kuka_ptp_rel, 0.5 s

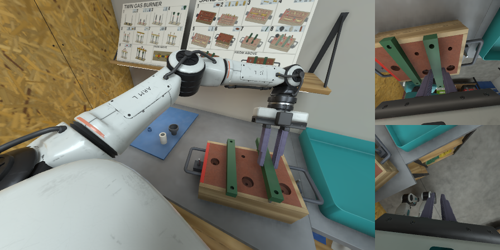R joints 124 72 -99 125 -68 103 -110, 330 -300 198, 0 1 -100, -26 -97 -1, 20. L joints 105 12 -113 54 -37 96 67, 478 48 144, -46 -26 -85, 50 -87 0, 28. Torso joints 296. Base. Head 45 38. Camera 132 60 478, 56 56 -61, 70 -71 0

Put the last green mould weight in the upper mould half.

R: PTP_REL {A1 -0.01, A2 0.13, A3 -0.01, A4 0.02, A5 -0.03, A6 0.01, A7 -0.10}
L: PTP_REL {A1 -0.57, A2 -0.56, A3 -0.06, A4 -0.50, A5 -0.19, A6 -0.37, A7 -0.10}
L: GRIP(0.0)
